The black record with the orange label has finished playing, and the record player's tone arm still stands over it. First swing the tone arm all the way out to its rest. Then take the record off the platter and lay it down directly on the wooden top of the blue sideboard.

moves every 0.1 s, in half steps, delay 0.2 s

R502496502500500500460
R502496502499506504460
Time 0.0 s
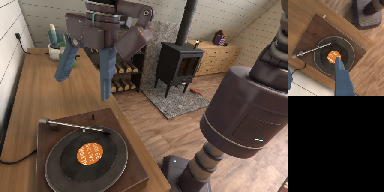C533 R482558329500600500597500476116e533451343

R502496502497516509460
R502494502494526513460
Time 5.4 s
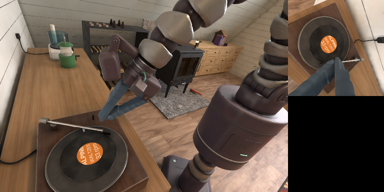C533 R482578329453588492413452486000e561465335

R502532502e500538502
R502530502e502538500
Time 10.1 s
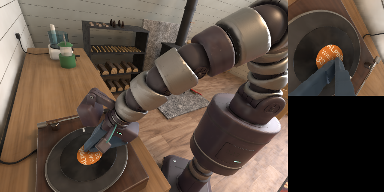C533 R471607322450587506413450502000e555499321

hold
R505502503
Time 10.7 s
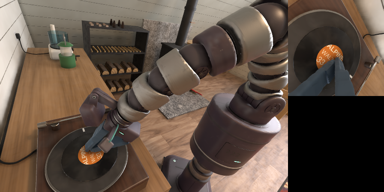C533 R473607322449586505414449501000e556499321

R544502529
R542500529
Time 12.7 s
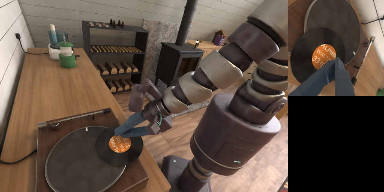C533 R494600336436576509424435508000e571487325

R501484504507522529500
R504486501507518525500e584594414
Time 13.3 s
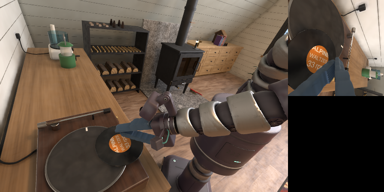C533 R494596337421554529449416518000e592509299

R532490508513518528500
R534490508514520530522
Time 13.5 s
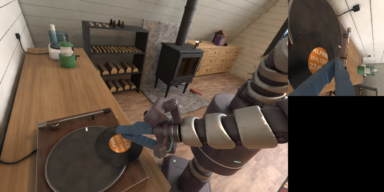C533 R495595335417546533458411517000e598516294

R541488503516518530500
R552490505516518530500
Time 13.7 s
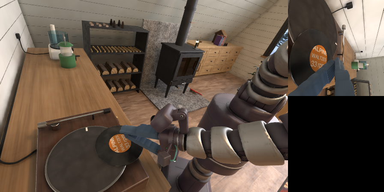C533 R498594336415535540468406515000e596517290

R573492501515516528500
R593496495514512524500
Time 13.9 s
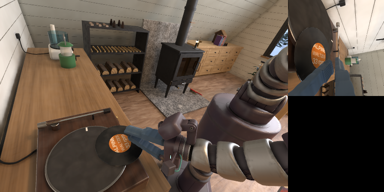C533 R503593336415524547479403511016e596522285

R588518494512510520500
R566544496509508517500
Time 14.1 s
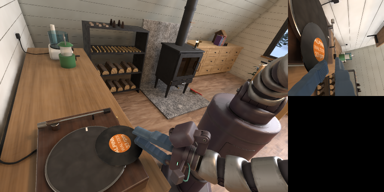C533 R511592335416513552489401506022e598528280

R537556503508506511500e514592475
R515550505
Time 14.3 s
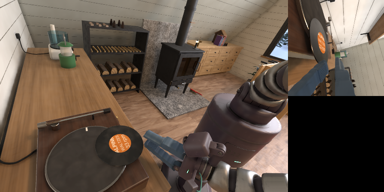C533 R520596334416505554496400503022e604536275

R503532504500502502500
hold
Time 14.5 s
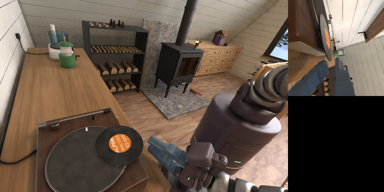C533 R523602334417500556500400500022e606547272

hold
hold
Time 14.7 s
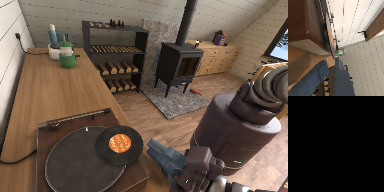C533 R524605334417499556500400499022e605551271

hold
hold
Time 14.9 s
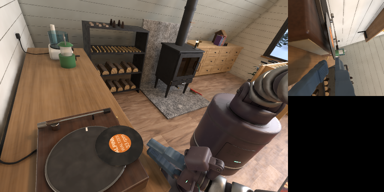C533 R524605334417500556500400499022e605552272

hold
R498498502
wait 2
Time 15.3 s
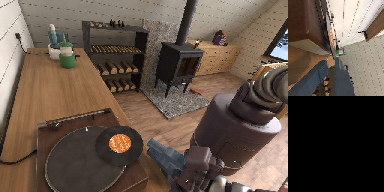C533 R523605334417500556500400500022e605551272

hold
R486496511
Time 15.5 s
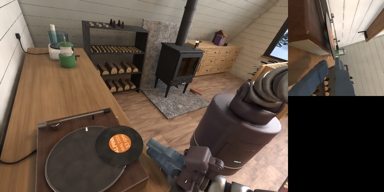C533 R523605334417500556500400500022e605551272

R471496521
R463496529
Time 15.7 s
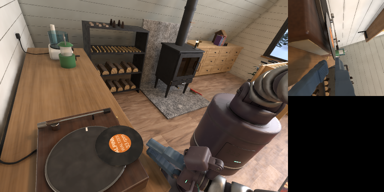C533 R523605334417500556500400500022e605551272

R460496528
R464498525
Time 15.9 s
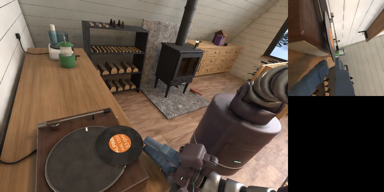C533 R519605337417500556500400500022e601551273

R468500524e475508519
R471500521e475508517
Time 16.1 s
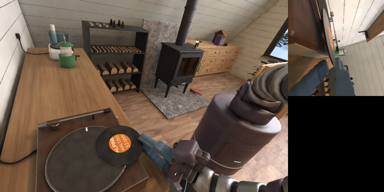C533 R514605340418500557500400500022e596551275

R477500518e474506515
R488498510
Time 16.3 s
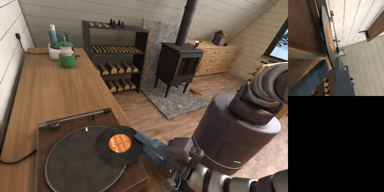C533 R511605342418500557500400500022e593552277

hold
hold
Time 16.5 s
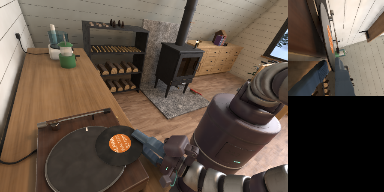C533 R508605344418500557500400499022e590552279

R502496500500500500478
hold
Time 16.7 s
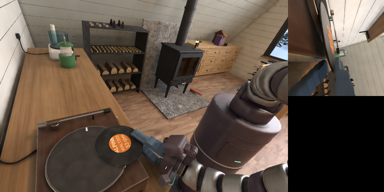C533 R508605344417500556500400500022e589553279

R502498502
hold
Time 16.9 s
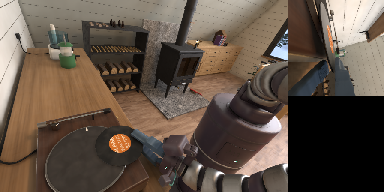C533 R508605344417500556500400499016e589552279

hold
hold
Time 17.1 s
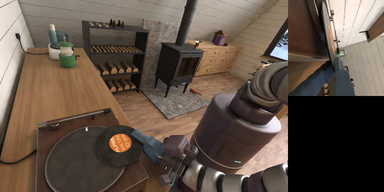C533 R508606344417500556500400499002e589553279

R502492502
R502476502
R502460502
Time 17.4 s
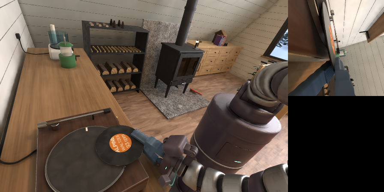C533 R508606344417500556500400499002e589553279

R502456502
R502464502
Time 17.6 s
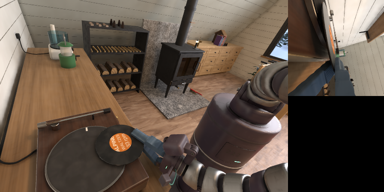C533 R508604344417500556500400500002e590551279

R502476500
hold
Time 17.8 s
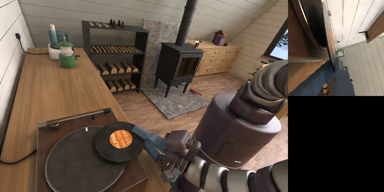C533 R508599344417500556499400500002e591546279

hold
hold
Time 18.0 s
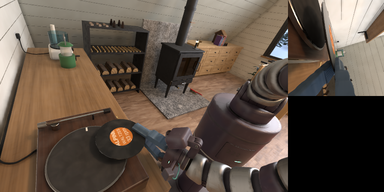C533 R508596344417500556499400500002e591544279

hold
hold
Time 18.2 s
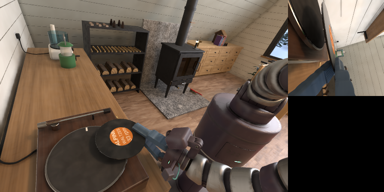C533 R508596344417500556500400499002e591544279

hold
R504498499
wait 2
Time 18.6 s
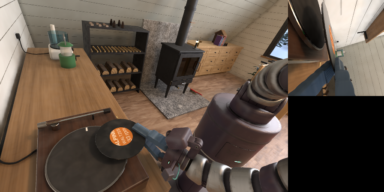C533 R508596344417500556500400499002e591544279

hold
R491496526498498502500
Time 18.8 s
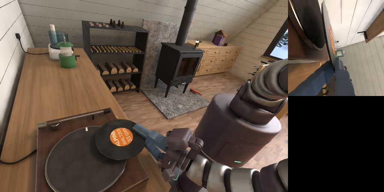C533 R508597343417500556500400499002e591544279

R479496553
R469496575500498500500e474516537
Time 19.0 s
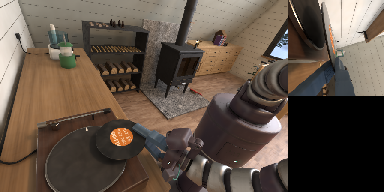C533 R508597344417500556500400500002e591544279

R465494588500498500500
R463494596500498500500
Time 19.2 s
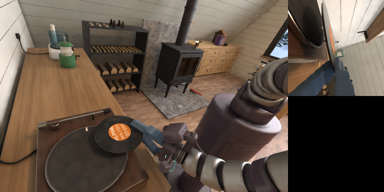C533 R505597351417500555500400500002e589546282

R463496596500498500500
R461494597500496500500
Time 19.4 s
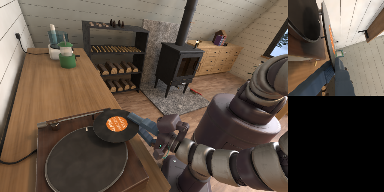C533 R500596360416500554500400500002e586548287

R460492595e459522566
R462494592500498502500
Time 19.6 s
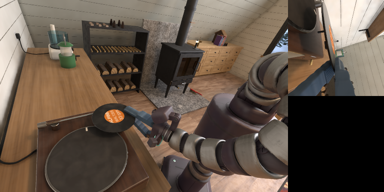C533 R496597371416500554500400500002e580550293

R464496592500498502500
R462494594500496500500e432504585
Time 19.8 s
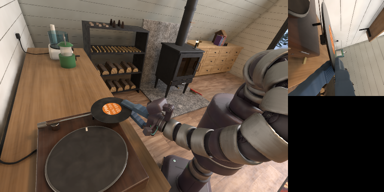C533 R491596381415500553500400500002e576553301

R460492595500496500500e428498594
R462492594500496502500e438496597
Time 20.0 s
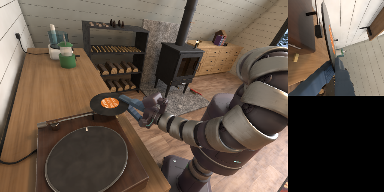C533 R487596391415500552500400499002e570554309

R464496594500494502500e433492610
R466504594e436494617
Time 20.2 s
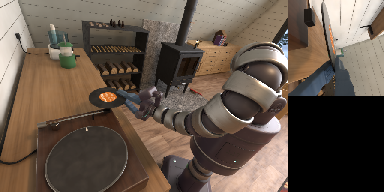C533 R482596401414500552500400499002e561554319

R474518592498496500500
R488538581
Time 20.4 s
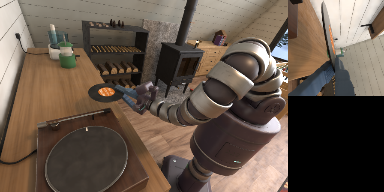C533 R478596411414500551500400499002e554553330

R507560574500496500500
R517572560
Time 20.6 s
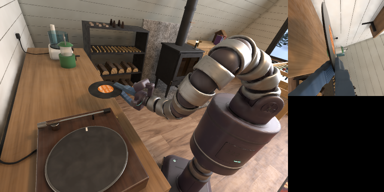C533 R475600421413500550500400500002e548553343

R521578547
R516570530
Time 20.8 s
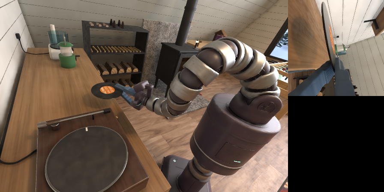C533 R476607428413500550500400500002e545558354

R509560515
R503548506
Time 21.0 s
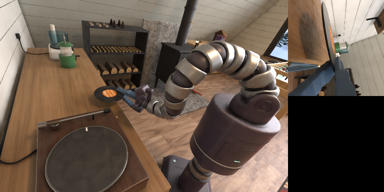C533 R478616433413500549500400500002e544564364

R502538502
R502518502
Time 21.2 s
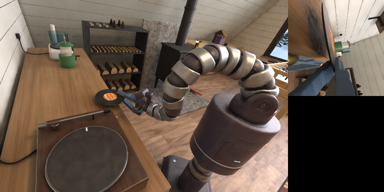C533 R479623434413499549501400500002e543569371

hold
hold
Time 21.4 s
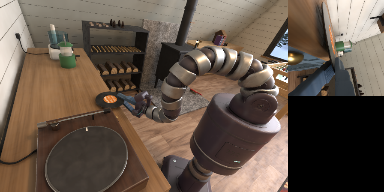C533 R479627434413500549500400500002e543572374

hold
hold
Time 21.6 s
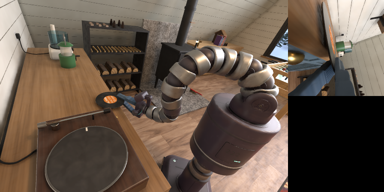C533 R479627434413500549500400500002e543573376

hold
R502498498
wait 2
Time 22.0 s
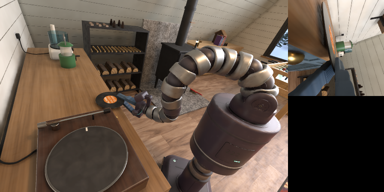C533 R479627434413500549500400500002e543573376

hold
R502498500
R502500500
R502504500
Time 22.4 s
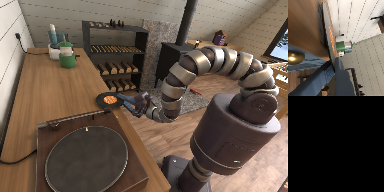C533 R479627434413500549500400500002e543573375

R502504500
R502504500
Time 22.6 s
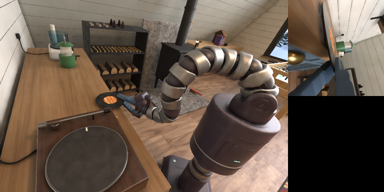C533 R479627434413500549500400500002e543573376

R502504500
R502504500
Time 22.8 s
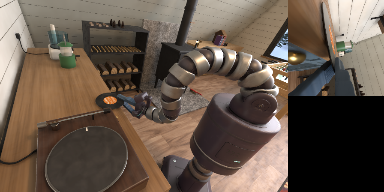C533 R479628434413500549500400500002e543574376

R502496500
hold
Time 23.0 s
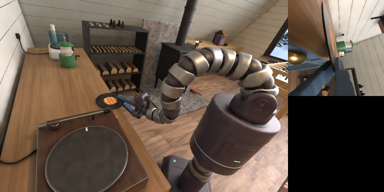C533 R479629434413500549500400500002e543574377

hold
hold
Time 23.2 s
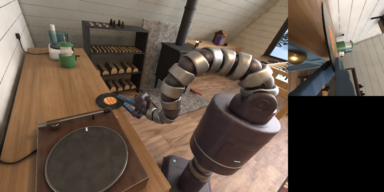C533 R479629434413500548500400500002e543574377

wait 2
R502496500500500500510
hold
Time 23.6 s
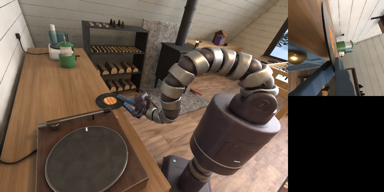C533 R479629434413500549500400500002e543574377

hold
hold
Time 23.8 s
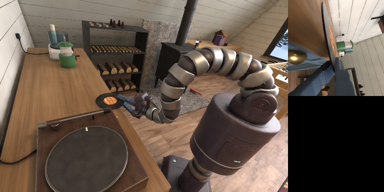C533 R479629434413500549500400500007e543574377

hold
R502494500
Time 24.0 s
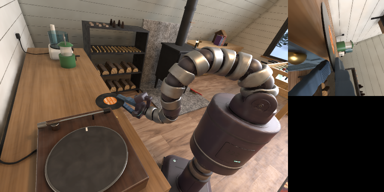C533 R479629434413500549500400500016e543574377

R502492500
R519492491
R539494479
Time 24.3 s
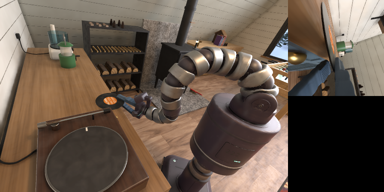C533 R479628434413500549500400500016e543574376

R554498470
R559498467
